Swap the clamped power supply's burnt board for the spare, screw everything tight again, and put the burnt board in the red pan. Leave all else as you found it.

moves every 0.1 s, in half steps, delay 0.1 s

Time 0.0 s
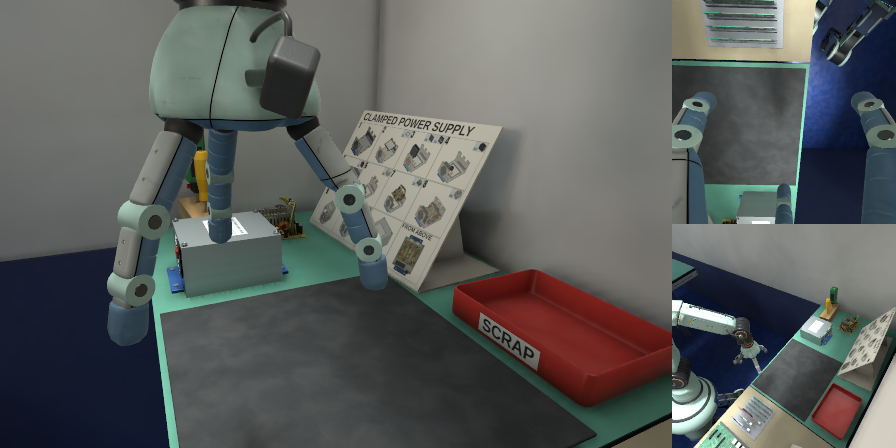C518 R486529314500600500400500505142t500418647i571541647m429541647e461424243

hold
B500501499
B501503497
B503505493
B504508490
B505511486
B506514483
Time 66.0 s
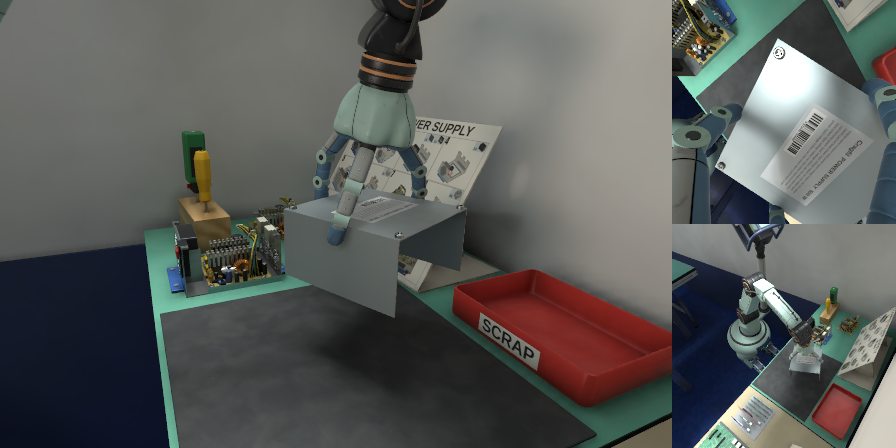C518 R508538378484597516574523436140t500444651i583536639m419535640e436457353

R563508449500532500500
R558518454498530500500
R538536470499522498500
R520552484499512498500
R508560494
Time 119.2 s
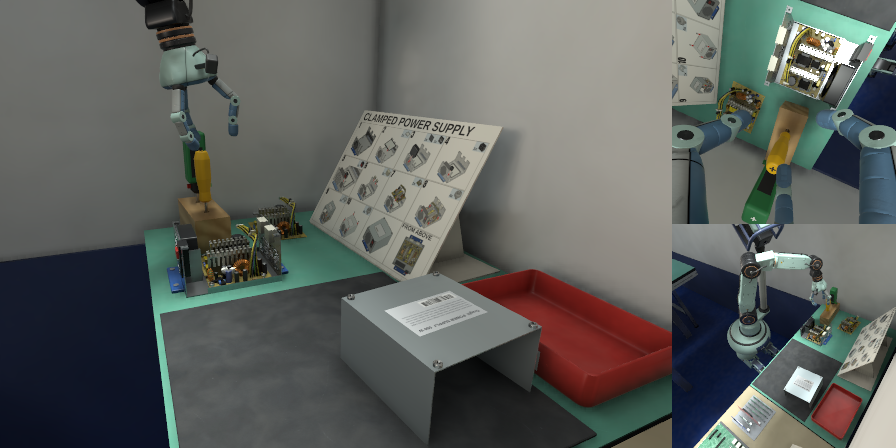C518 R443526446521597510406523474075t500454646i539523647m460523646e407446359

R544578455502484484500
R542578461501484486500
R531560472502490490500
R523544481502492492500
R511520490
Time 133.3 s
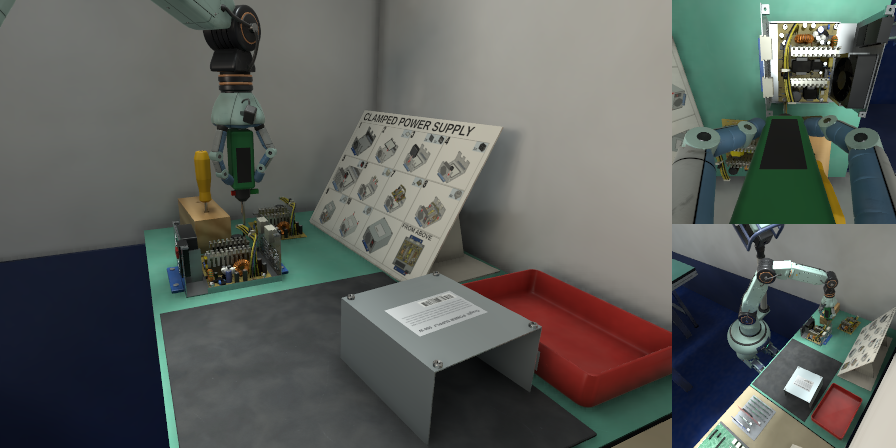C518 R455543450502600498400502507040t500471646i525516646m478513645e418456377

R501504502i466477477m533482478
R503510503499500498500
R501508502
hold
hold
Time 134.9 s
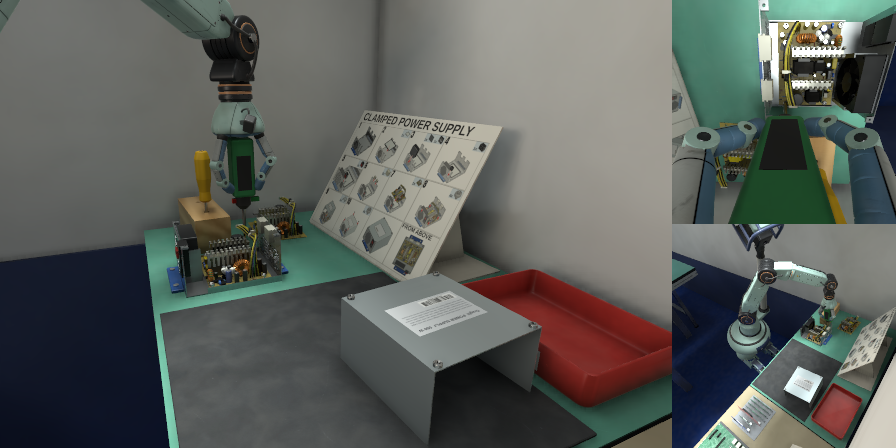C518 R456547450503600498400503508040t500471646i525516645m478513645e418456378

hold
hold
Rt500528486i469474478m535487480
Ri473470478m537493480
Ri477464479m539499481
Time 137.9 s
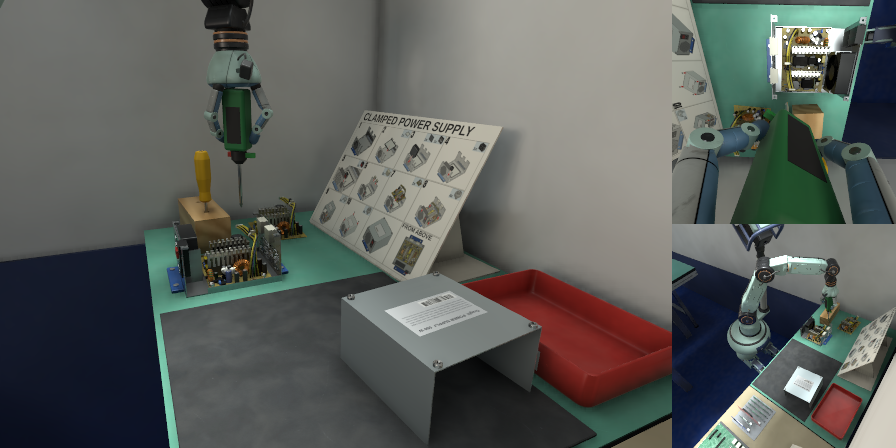C518 R454525454503600498400503505033t500475645i505526640m478496642e416455377

R462498575500480500500t501528485i483470484m530491481
R459500577500478500500
R452502571500478500500
R446502563502478500500
R436502553502478500500
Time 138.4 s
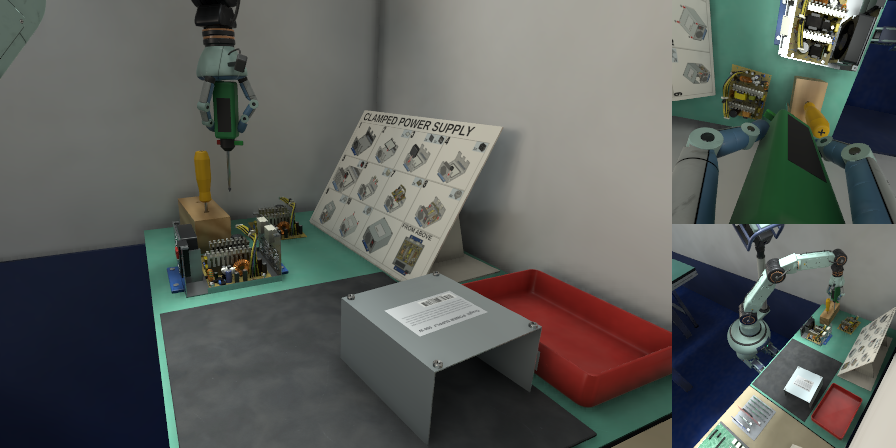C518 R443523473504600498401504486034t500475645i504526640m478496642e414463392

R428504543500480500500t501528485i484470485m529491482
R426506536500480500500
R432510527501482502500
R457520516501488502500
R480530508500494500500
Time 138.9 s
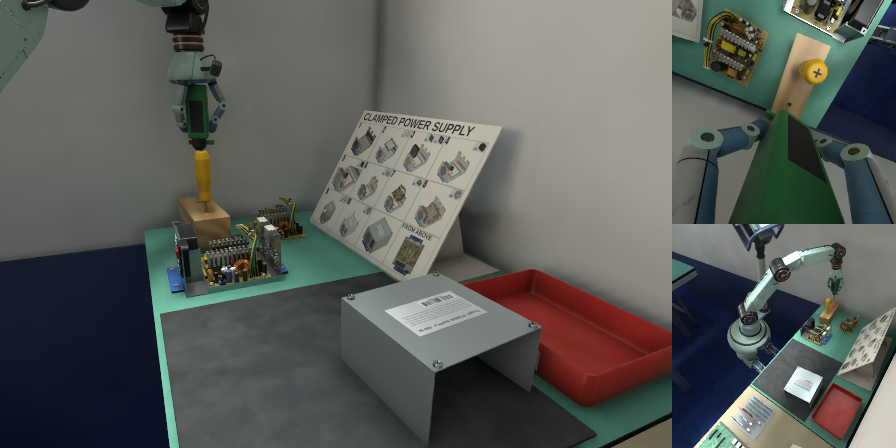C518 R424525485504600499406503467034t500475645i504526640m478495642e408467399

R493522503
hold
hold
Rt501528485i486469485m529491482
R500500500
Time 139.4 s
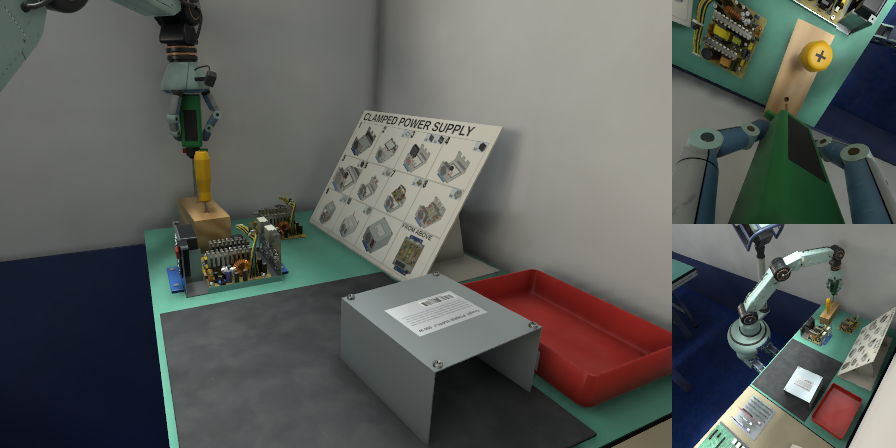C518 R422529486504600499407503464034t500475645i504526640m478495642e407467400

R499508498499500498500
R499518496497500495500
R501522496497500495500
R500522498
Rt501529485m528490483
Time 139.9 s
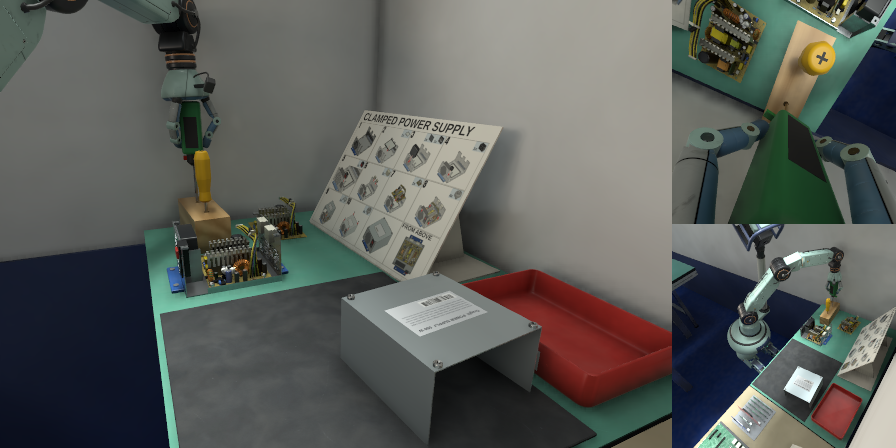C518 R422534485506600498407505464034t500475645i504526640m478495642e407467400

R500502500
hold
hold
R500518500
R500536500t501529484i487470486m527491483
R500548498
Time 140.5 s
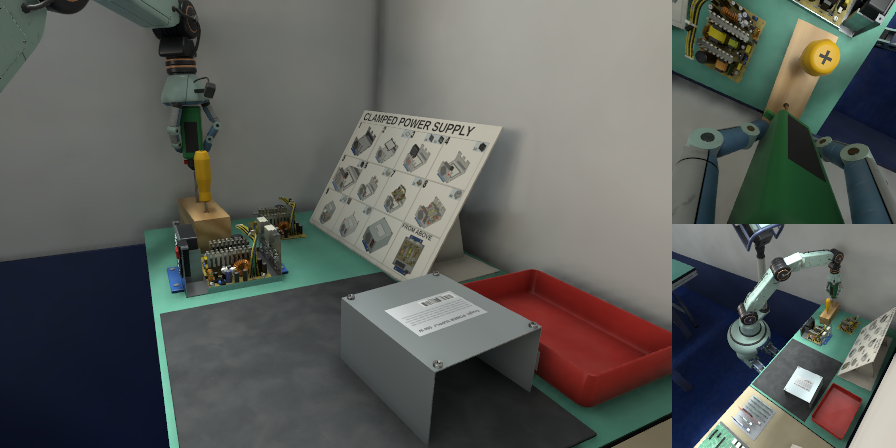C518 R422537485507600498407505464034t500474645i504526640m477494642e407468401

R499546498
R498536500
R500524500
R500512498
hold
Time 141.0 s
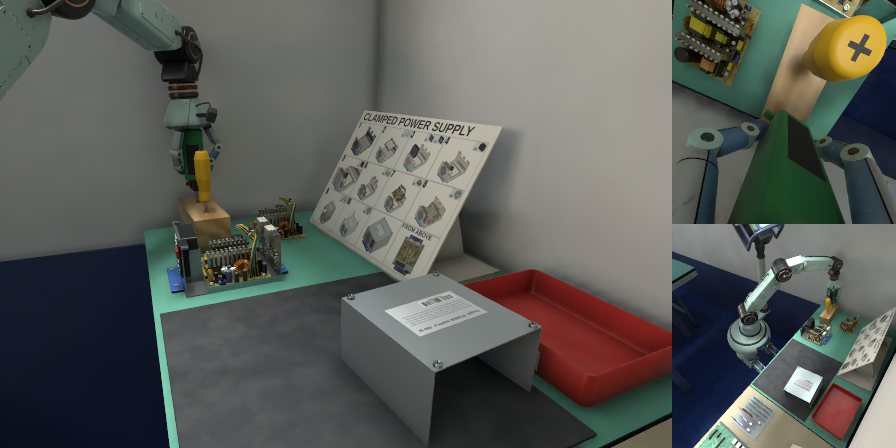C518 R422547485507600498407505464034t500474645i504526640m477494642e408469402

hold
R500498500t501523489i488477490m521493489
Rt500508497i496493498m507497497
Rt500499500i501500500m499500500
Rt500497500i503501500m498501500
Rt500496500i505502500m497503500
Rt500482500i524503504m482515502
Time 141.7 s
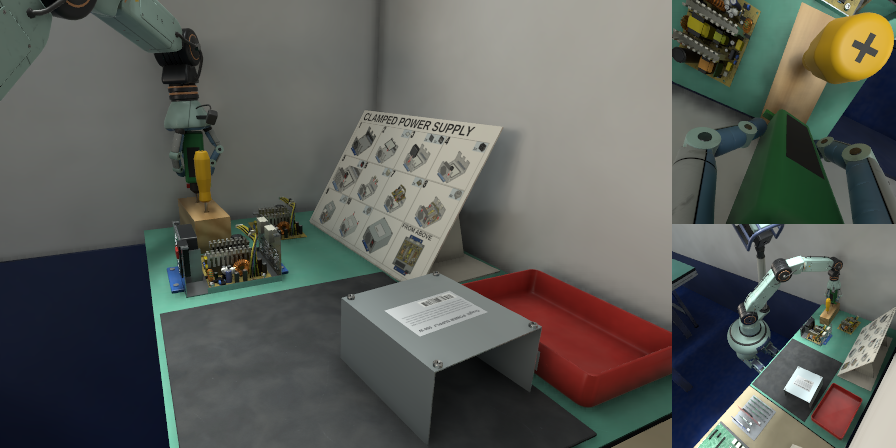C518 R422548485507600498407505464039t500471646i505528640m475495643e408469402

Rt500482500i532501505m485524503
Rt500490501i524500505m489520503
Ri514495502m497512501
Ri505494501m501506500
Rt500501500
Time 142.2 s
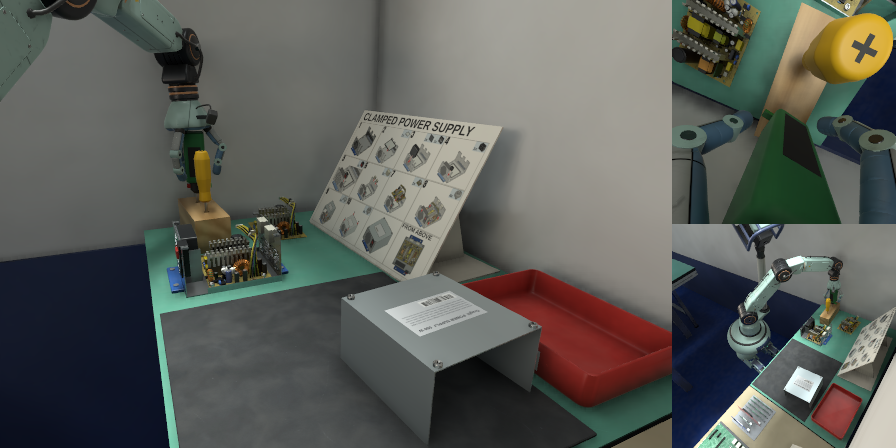C518 R422548485507600498407505464070t500456647i535526646m461518646e408469402

Rm501503501
hold
Ri501499501
Ri501499500
R500498500
R500480500
R500456500
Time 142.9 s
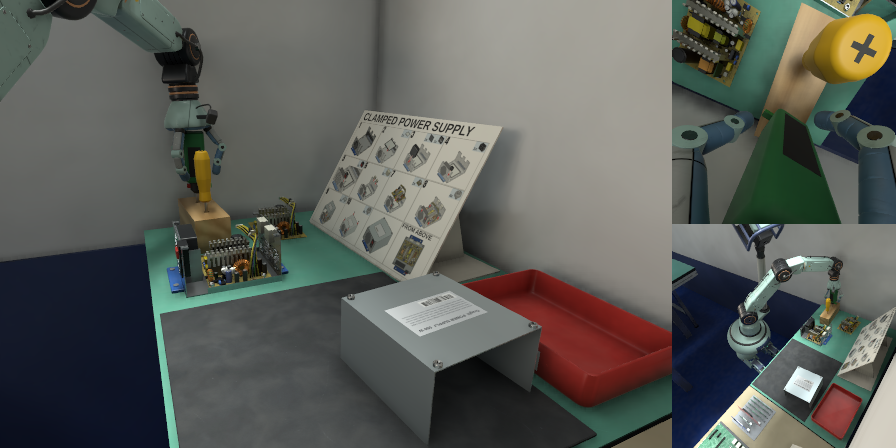C518 R422548485507600498407505464070t500457647i537522646m462521647e408469402

R500436500
R500422500
R500420500
R500430500500506500500
R500448500501524502500
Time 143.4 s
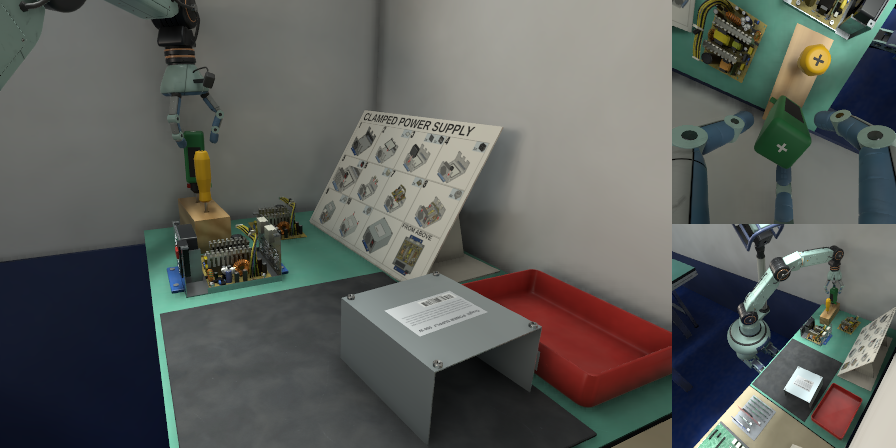C518 R422529485507600498407505465070t500457647i537522646m462521647e407467400

R500468500503544505500
R502480499505560505500
R505482497505566505500
R502486499503554507500
R502490500501538504500
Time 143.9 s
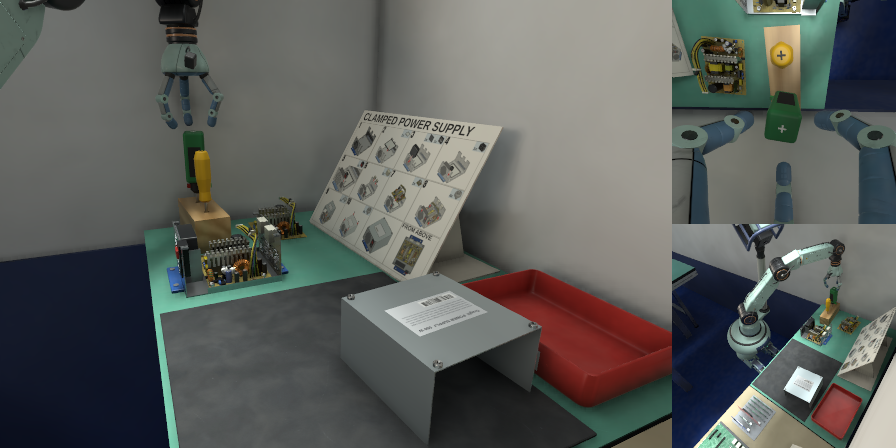C518 R422521484502600500401502512070t500457647i537521646m462521647e407467399

R500496500500522502500
hold
R500500500
hold
R500502500t500505500i496498500m505498499
R502516500
R504532501500498500500t500505500i496498500m505497500
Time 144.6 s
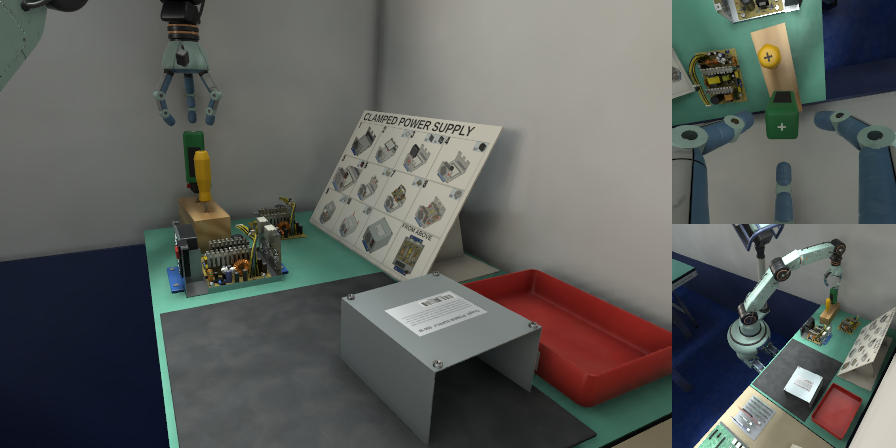C518 R422520484500600500403500525069t500458647i537521646m463521647e408467400

R504546501t500503499i496498499m504498499
R502554500t500510498i487493497m513493497
R500556498t500504499i496498499m504498499
R500558498t500499501i501501501m498501501
R500558500t500495501i506502502
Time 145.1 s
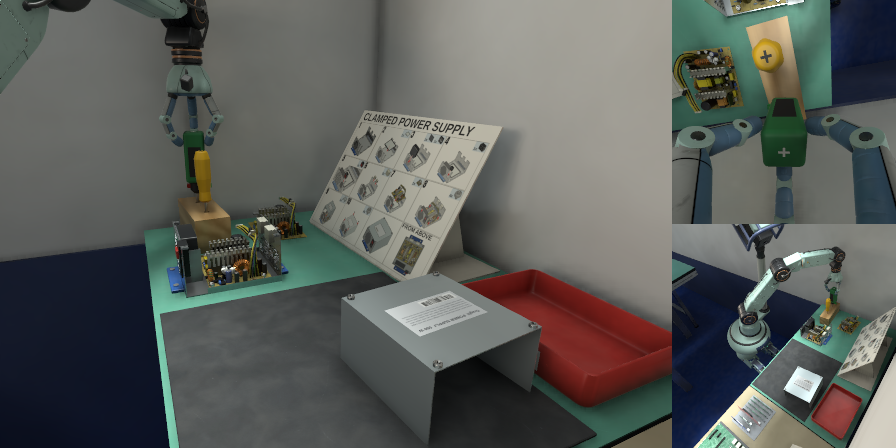C518 R423532485500600500403500524047t500468645i527516645m474515645e409467399

R500558500t500496501
R500550500
R500540500i500501500
R500522500
hold
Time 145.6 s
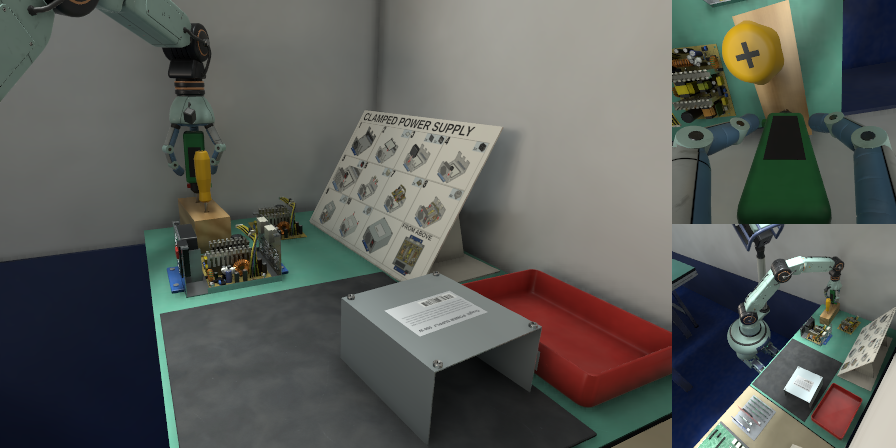C518 R423547485500600500403500524058t500463647i532518647m468518647e410469401

hold
Rt500505500i496497500m504497500
R499500498
Rt500505500i496497500m504497500
R498498500t500505500i496497500m504498500
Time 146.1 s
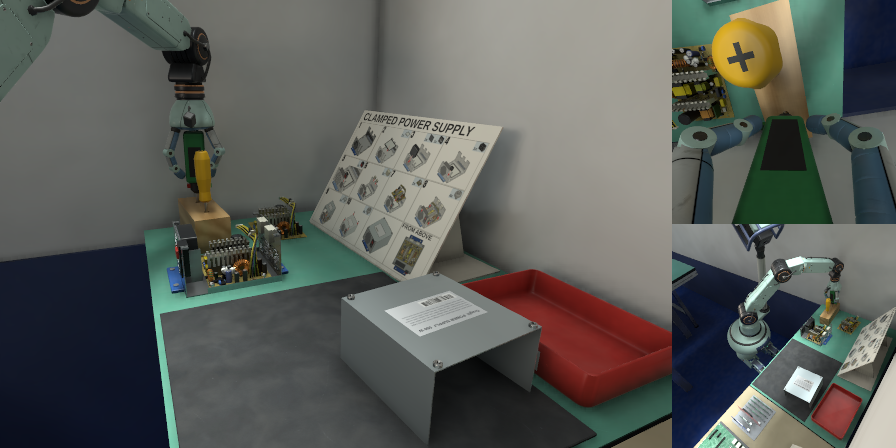C518 R423548484500600500403500524050t500467647i529517647m471516647e410468400

Rt500505500i496497500m504498500
Rt500500499i500499500m504498500
Rt500502499i498499499m501500499
Rt500513495i484490493m515492494
Rt500525490i470483484m527484485
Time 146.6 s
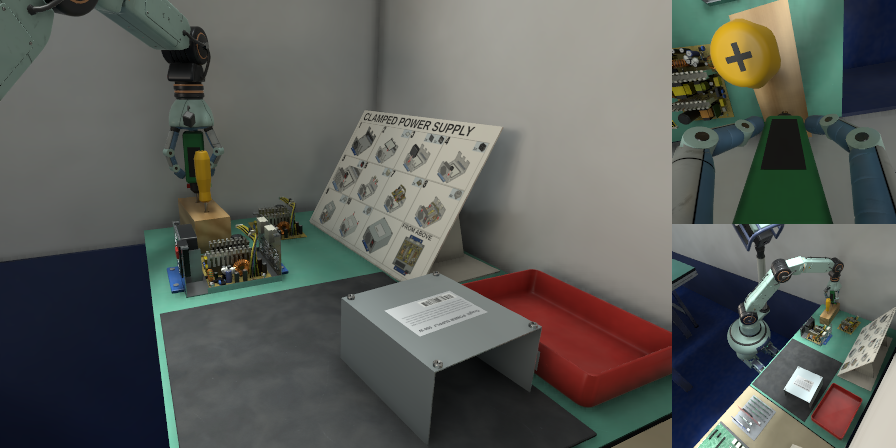C518 R423547484500600500403500524046t500468646i528516647m474515646e410468400

Rt500532484i462478475m536479476
Rt500531485m534480477
Ri464477476
hold
Ri465476476
R500496500m534481477
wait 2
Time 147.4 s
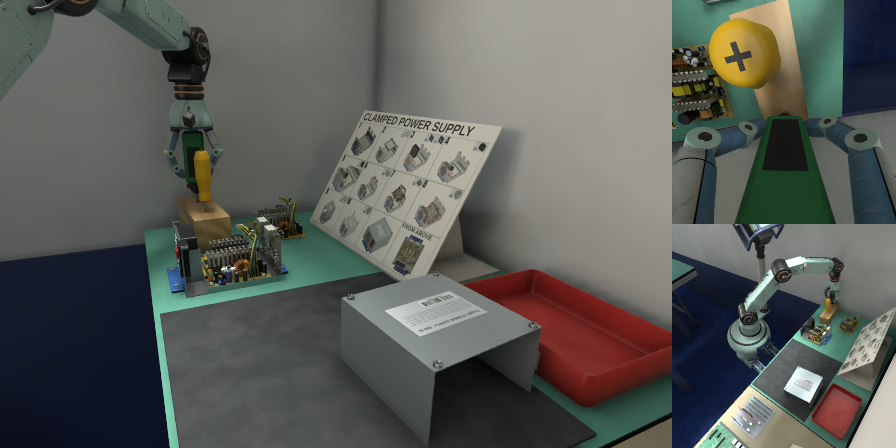C518 R423548484500600500403500524041t500472646i525516646m477513646e410468400

hold
R500474500
R500450500500502500500
R500436498500506500500
R500436498500516500500
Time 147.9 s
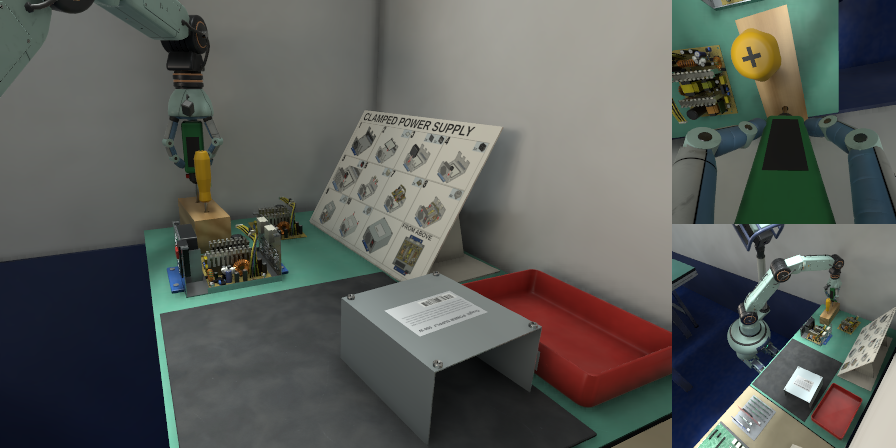C518 R423540484500600500403500526041t500472646i525516646m477513646e409467400

R500458498500540500500i465475475
R500478498500562500500
R500486498498572500500
R499486498498576500500
R499488498500578500500
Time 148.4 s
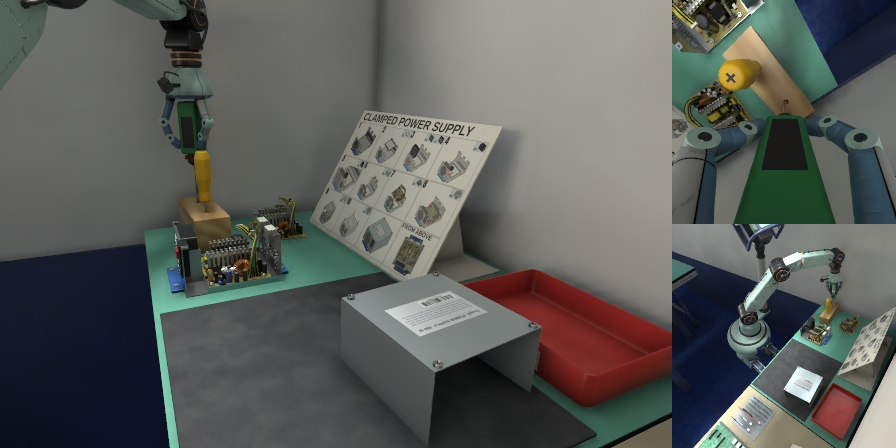C518 R423532484500600499427501569040t500472646i526516646m477513645e409466399

R501488496500578500500
R503488497500578500500
R503488497498570500500
R505492489498554500500
R509500481500536500500
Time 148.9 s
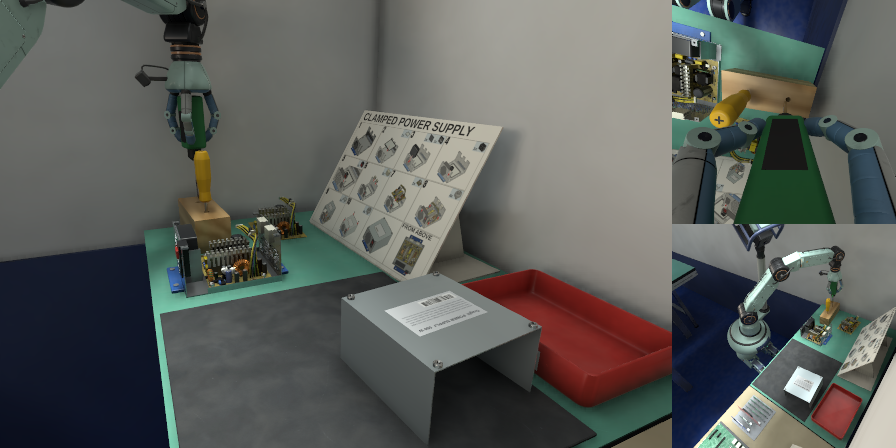C518 R423529483500600499489501599040t500472646i526516646m477513645e409466398

R514502475500518500500
R515504471i465474475
R514502475
R510498482
R508498485
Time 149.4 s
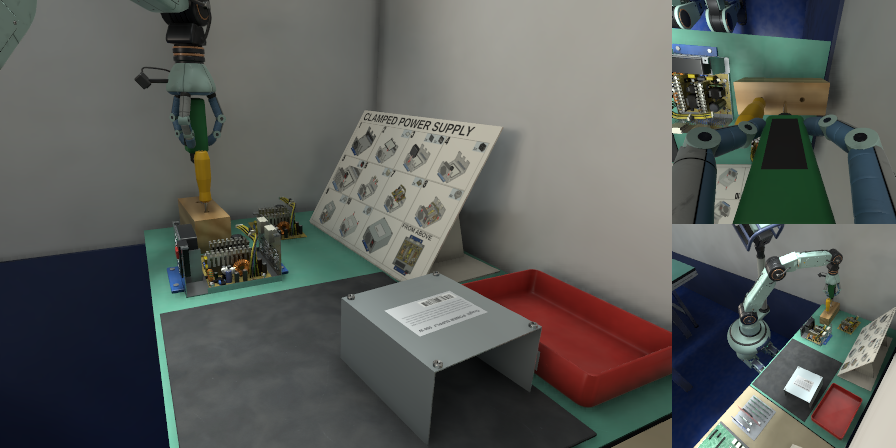C518 R427530476500600499501501600040t500472646i526515646m478513645e410462393

R508498485
R507498487
R507498487500500500500
R506496491
hold
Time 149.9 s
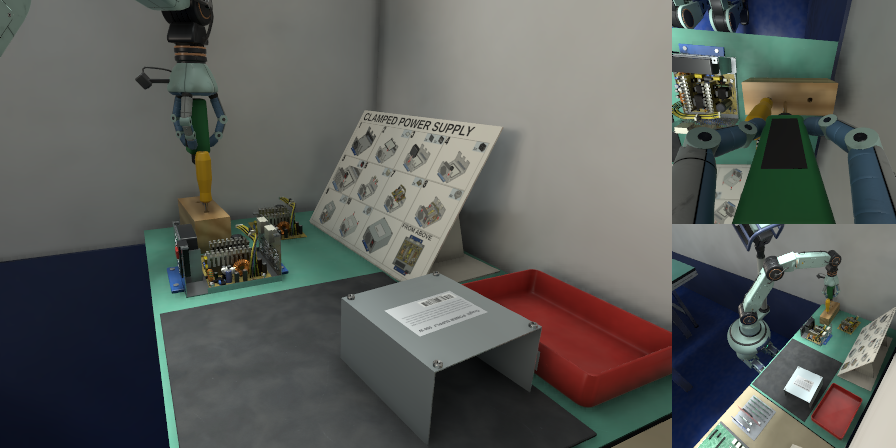C518 R429530473500600499500501600040t500472646i526515646m478514645e411460389

hold
R491496512
R484490525
R485476529m532481478
R491464522500498500500
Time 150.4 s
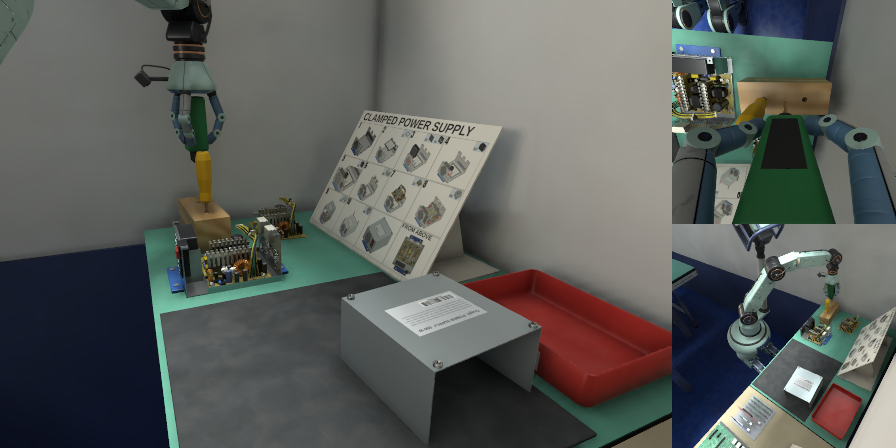C518 R427529476500600499500501600040t500471646i526515646m478514645e410461391

R509464514500486500500
R532470512500470500500
R553482511500452500500
R565494505502436500500
R562498480502430500500
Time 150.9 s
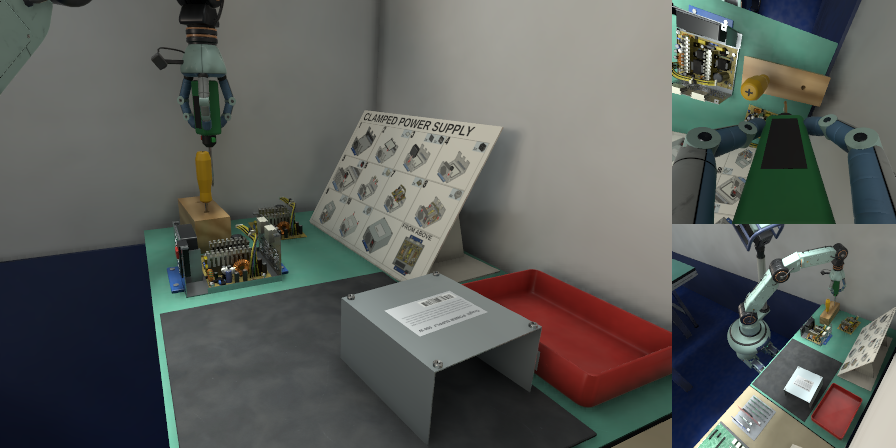C518 R434522480500600499472501596040t500471646i526515646m478514645e412466397

R554498453500426500500
R546496435500426500500
R540498427500426498500
R536498424500426498500m531481479
R536498424500428500500
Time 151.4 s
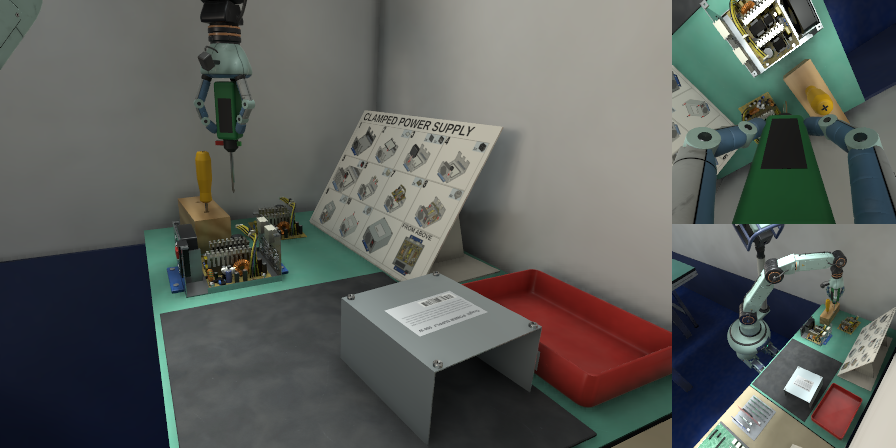C518 R448522465501600499417501555040t500471646i526515646m478513645e416461387

R532498434500436500500
R528504443498444500500
R519526461498462500500
R510550482498482500500
R504564493498492500500
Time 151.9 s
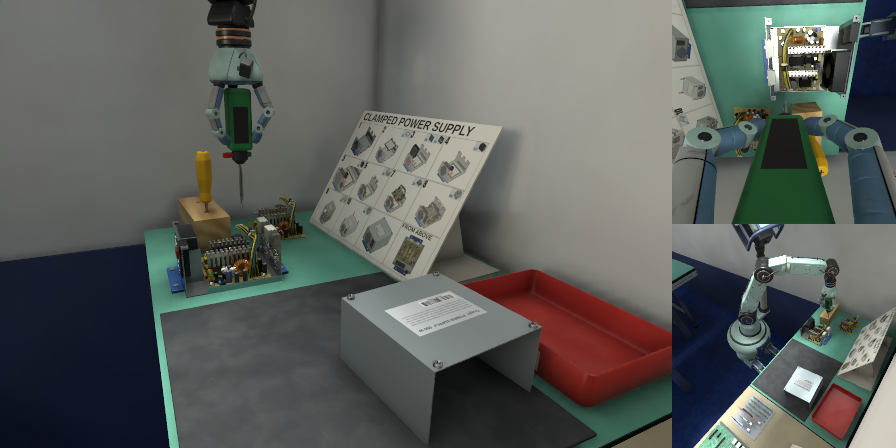C518 R456527451500600499400500509040t500471646i526515646m478513645e416454374

R500566498
R498558500
R498544500
R500522498
R500506500
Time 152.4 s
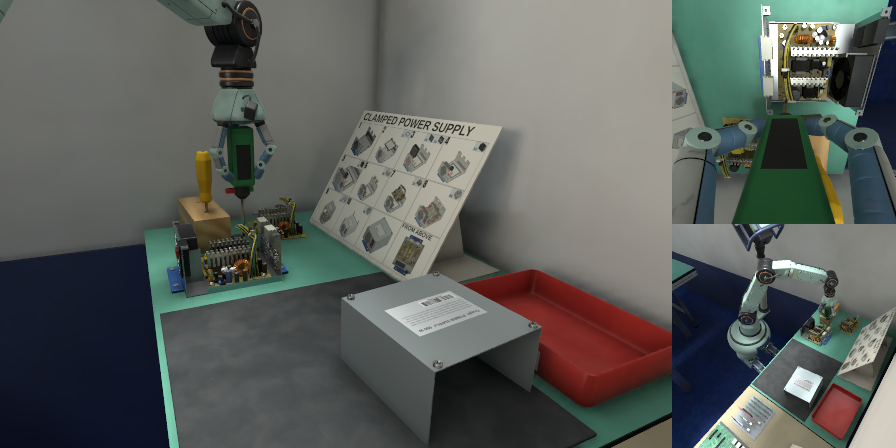C518 R456542450501600499400501507040t500471646i526515646m478513645e418455376

R500498500
Rt501530485i464474474m530481480
R500498500
R500504502500500498500
R500508502
R500510502
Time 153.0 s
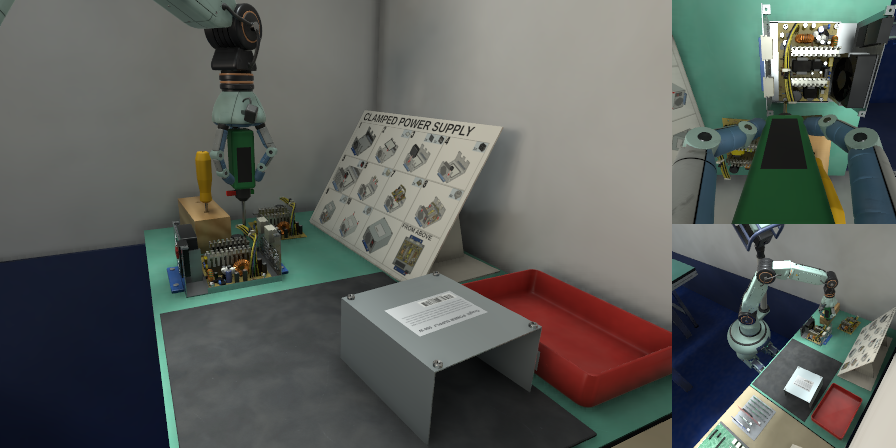C518 R456543450501600499400501507040t500471646i526515646m478513645e418456377

R500510500
R500510500
R498510500
R498510500
R500510500
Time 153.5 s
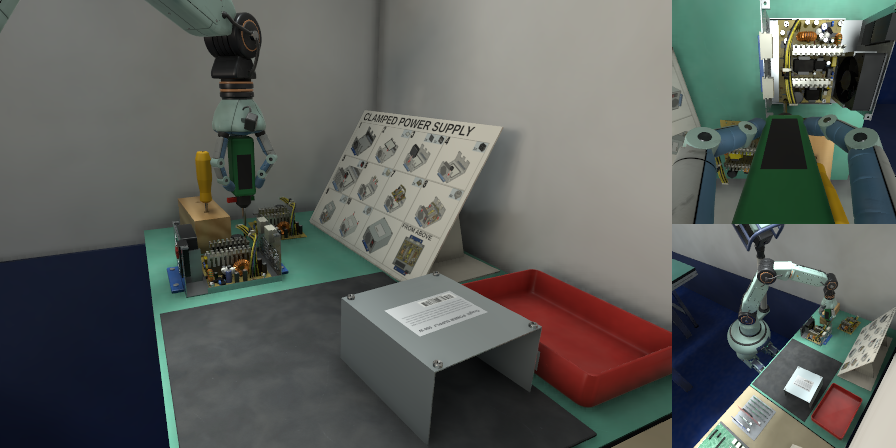C518 R456546451502600499400502507040t500471646i526515646m478513645e418456377

R500514500
R500516500
Rt501530485i466475475m529482481
hold
R500516502
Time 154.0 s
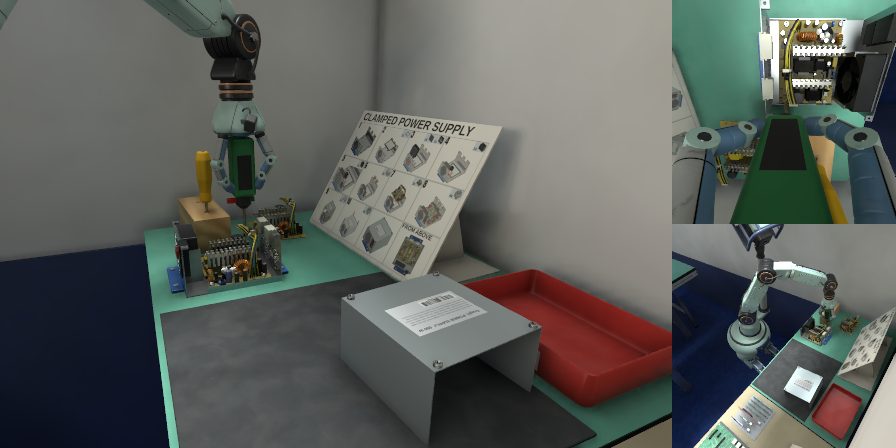C518 R456546450502600499400502507040t500471646i526515646m478513645e418456378

hold
hold
hold
hold
Rt501530485i465476476m528482482
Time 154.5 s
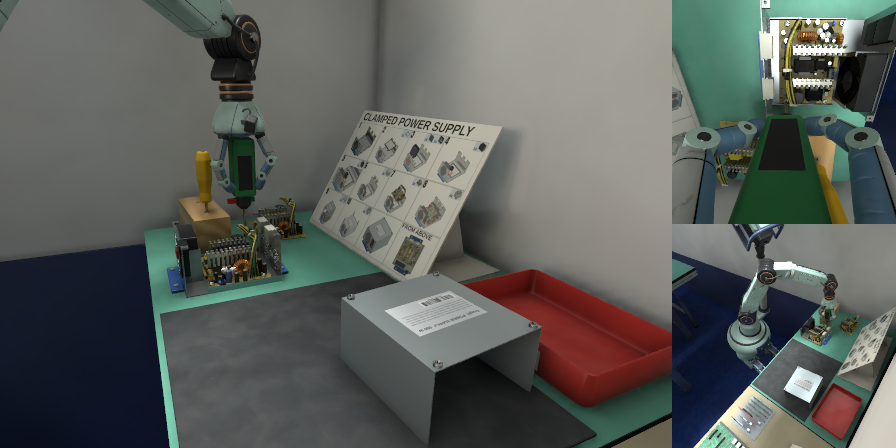C518 R456547451502600499400502507040t500471646i526515645m478513645e418456378

hold
hold
R500506500
R500498500
R500492502t501530485i465475475m528482483
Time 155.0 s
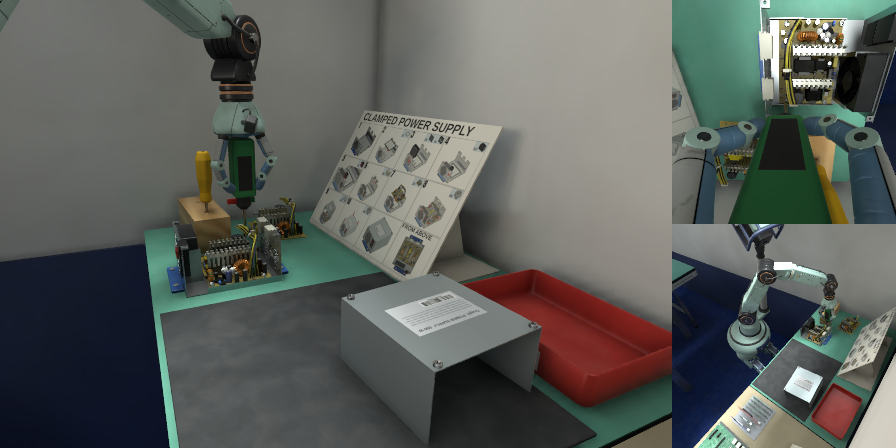C518 R456547451502600499400502507040t500471646i526515645m478513645e418456378

R500486502t501531485i464475475
R492478500
R482474498
R465478494
R447482489
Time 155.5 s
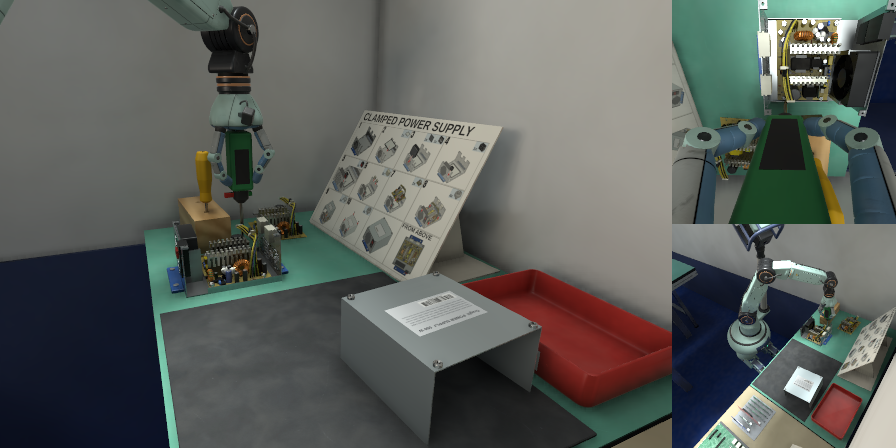C518 R454543451502600499400502507040t500471646i526515646m477513645e417455376

R439490479t501531484i464474474
R441498470
R455504465
R472506469
R486504480
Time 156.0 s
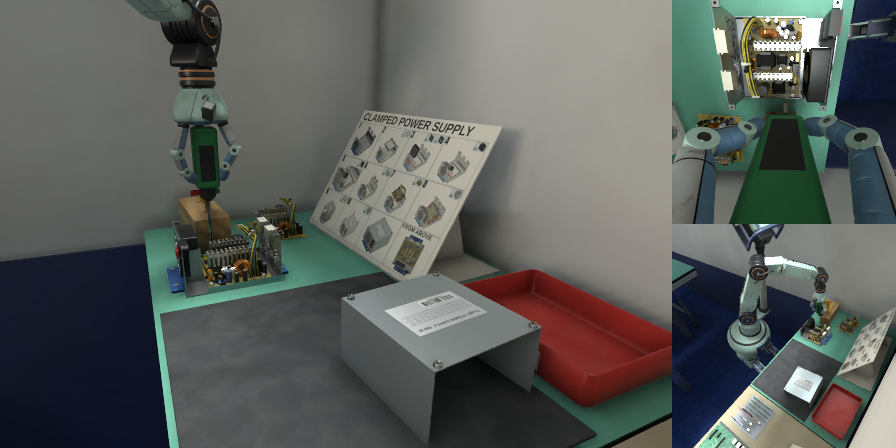C518 R440542444502600499400502507040t500471646i526515645m477513645e411450368

hold
hold
hold
hold
hold
Rt501531485i465473475m528483483
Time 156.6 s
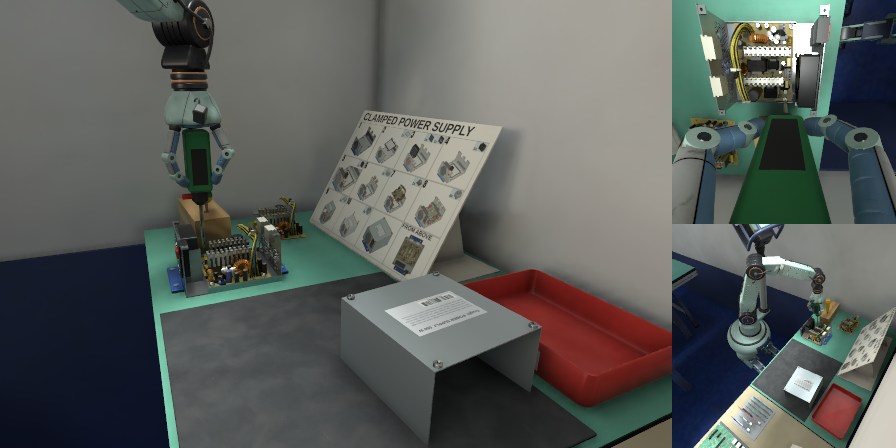C518 R438542442502600499400502507040t500471646i526515645m477513645e410449366

hold
hold
R500506500
R498512500502500499500
R498512500
R500508500t501531484i465473474m527483483
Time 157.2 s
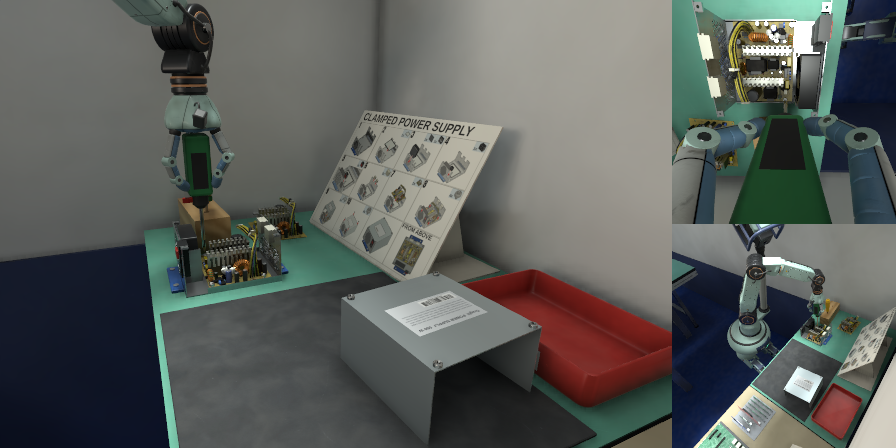C518 R438544442502600500400502507040t500471646i526515646m477513645e410449366

R500510500
R500510500
R500510500
R500512500t501530485i465473475
R500516500
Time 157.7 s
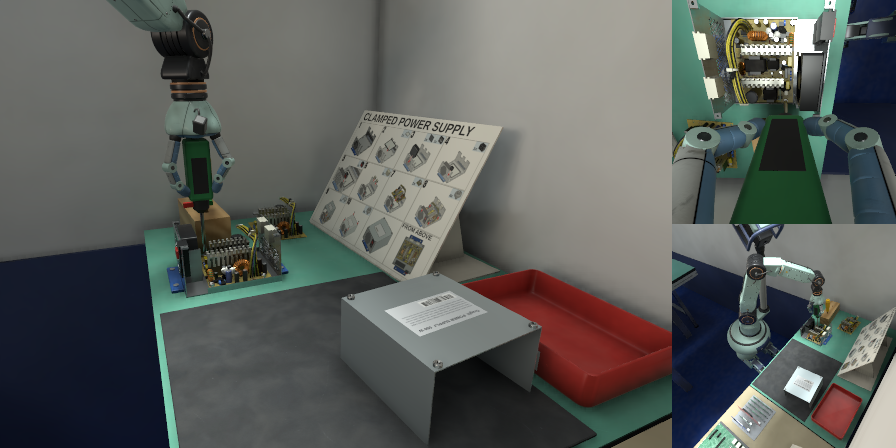C518 R438546442502600500400502507040t500471646i526515645m478513645e411449367

R500518500t501530485i466474476m526483484
Ri463480477m533481478
hold
hold
R500518500
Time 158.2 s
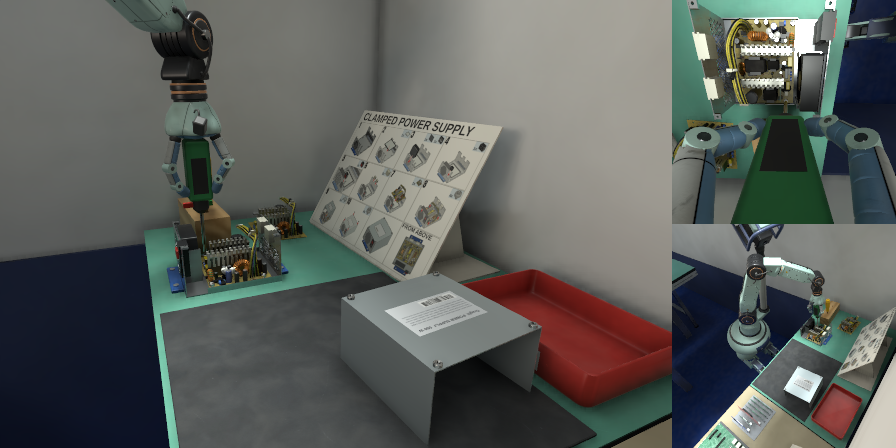C518 R438547442503600500400503507040t500472645i526516645m478513645e411449367

hold
hold
hold
hold
hold
